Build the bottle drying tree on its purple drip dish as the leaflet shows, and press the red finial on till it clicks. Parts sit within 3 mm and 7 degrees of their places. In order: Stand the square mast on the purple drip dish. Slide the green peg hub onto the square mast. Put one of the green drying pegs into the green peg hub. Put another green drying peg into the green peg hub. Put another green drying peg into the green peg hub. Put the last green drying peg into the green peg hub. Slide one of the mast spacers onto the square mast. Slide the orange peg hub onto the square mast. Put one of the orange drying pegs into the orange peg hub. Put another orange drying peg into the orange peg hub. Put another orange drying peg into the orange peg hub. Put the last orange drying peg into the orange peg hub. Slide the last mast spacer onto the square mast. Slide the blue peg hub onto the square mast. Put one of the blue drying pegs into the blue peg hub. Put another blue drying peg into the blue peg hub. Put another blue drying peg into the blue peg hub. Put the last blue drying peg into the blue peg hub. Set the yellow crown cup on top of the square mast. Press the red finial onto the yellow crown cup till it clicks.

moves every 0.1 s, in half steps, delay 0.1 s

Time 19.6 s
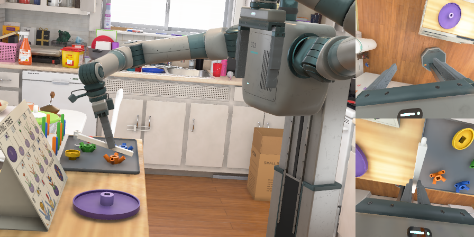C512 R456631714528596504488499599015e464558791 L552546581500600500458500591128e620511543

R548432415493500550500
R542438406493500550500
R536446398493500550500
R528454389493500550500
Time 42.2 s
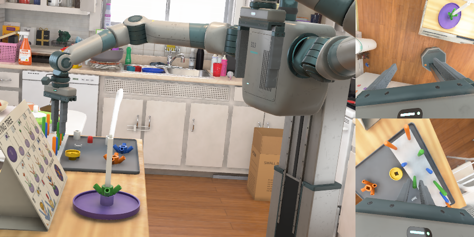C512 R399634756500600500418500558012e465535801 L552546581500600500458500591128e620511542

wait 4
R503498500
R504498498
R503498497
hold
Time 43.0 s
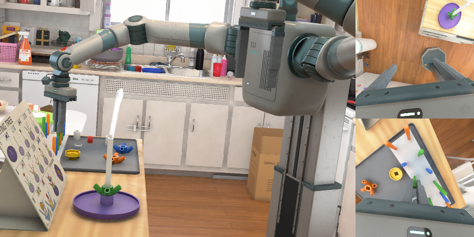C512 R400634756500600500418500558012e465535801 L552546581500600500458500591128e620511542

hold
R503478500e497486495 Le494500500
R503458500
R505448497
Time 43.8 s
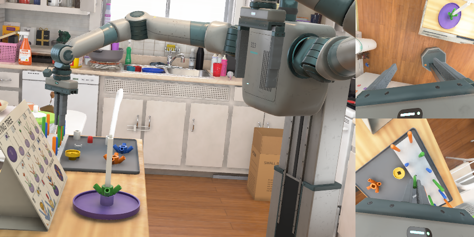C512 R402625753499600500418500558012e466529803 L552546581500600500458500591128e620512543

R579434404483490501500e513468519
R585440391472486502500e514476523
R587450382466482502500
R585464375463480502500
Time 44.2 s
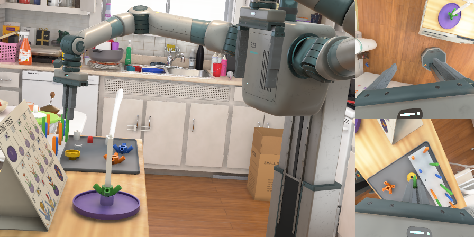C512 R412616740498600493416502554012e468525806 L552546581500600500458500591128e620512543

R583478371462480504500
R582490367460480503500e499518502
R582500364460480503500e492524491
R582506364460478503500e489528485
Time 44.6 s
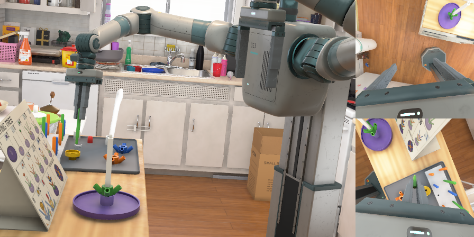C512 R426612719498596473410510543012e470526808 L552546581500600500458500591128e620512543

R583510363462480504500e484534476
R583510365461480505500e482540471
R585510367459480504500e482540469
R588510369459480504500e479542460
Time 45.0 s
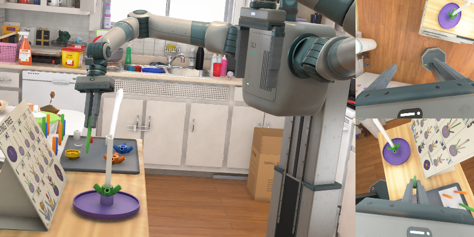C512 R439613697500588453406516530012e467530805 L552546581500600500458500591128e620511543

R588514372462480504500
R580522381465482504500
R568530389470484503500
R548538412479488503500
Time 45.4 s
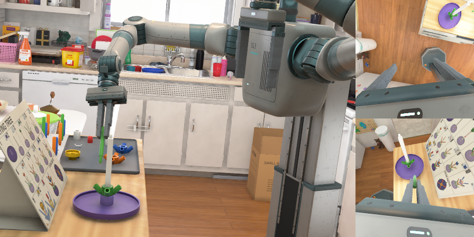C512 R452616676505577436403518515012e464537798 L552546581500600500458500591128e620512543

R530536436486494501500
R516528461
R508518478
hold
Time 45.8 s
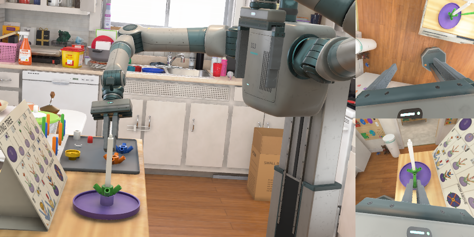C512 R459622663508571430402519508012e462544790 L552546581500600500458500591128e620512543

hold
hold
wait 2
R501504498
R502510494502500501500
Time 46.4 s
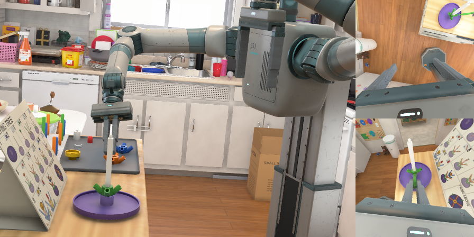C512 R459623662507570429402519508012e461545789 L552546581500600500458500591128e620512543

R504514490e494504479
R503514487e493500475
R503516484e494508476
R505518483e494512473
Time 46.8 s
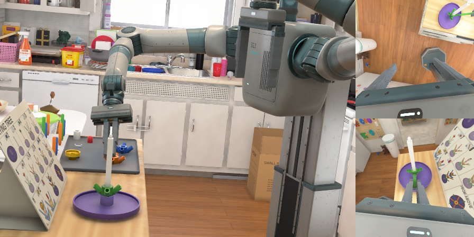C512 R459625660507571430402519509012e461546787 L552546581500600500458500591128e620511543

R505518483
R505516483
R502512489
R502506494
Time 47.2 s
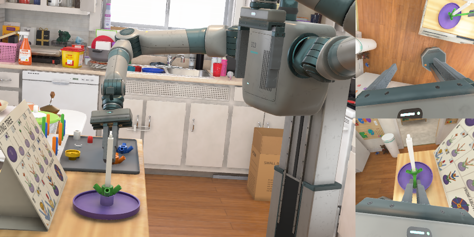C512 R459628657507571430402519509012e460548783 L552546581500600500458500591128e620511542

hold
hold
R502500501500500500518
hold
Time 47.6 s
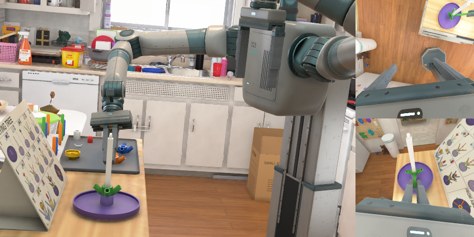C512 R459629656507570429402519509014e460548782 L552546581500600500458500591128e620511542

hold
R503498500
hold
hold
hold
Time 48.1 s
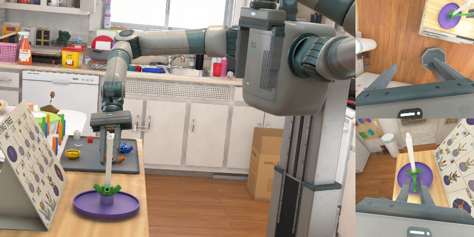C512 R459629656507571429402519509030e460548782 L552546581500600500458500591128e620511543

R500482518
R498464538
R493446563
R489440583500500500503
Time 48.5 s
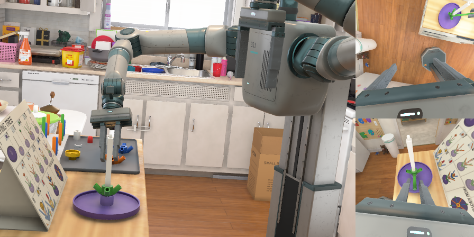C512 R459626659507571429402518509030e460547785 L552546580500600500458500591128e620511542

R476446604
R464458620e544482605
R455474631e551494606
R448484635e555500601
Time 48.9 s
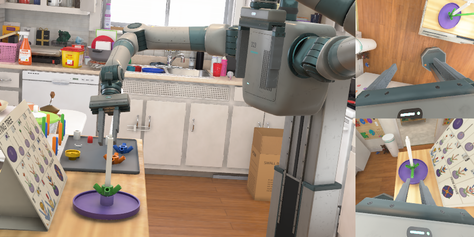C512 R454618676507571430402518509033e465542800 L552546581500600500458500591128e620511543

R444492637500504500500
R443496638502512501500
R443498638502522504500
R443500638503530508500
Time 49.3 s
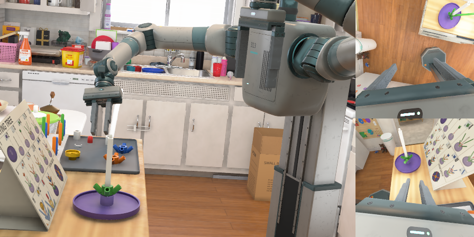C512 R445617698504571430402518512033e475542817 L552546581500600500458500591128e620512543

R444498640503536508500e575482587
R447498642505538510500e576480580
R449496644503540508500
R450498645503540508500
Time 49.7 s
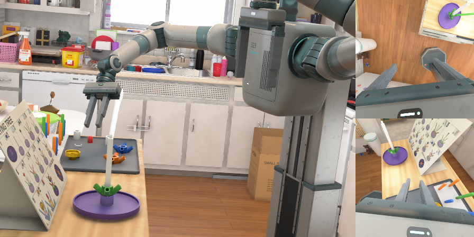C512 R435616721487572432406513532033e488540832 L552546581500600500458500591128e620512543

R449498644503538508500
R447500645505538510500
R443504644505538510500
R442508643505540510500
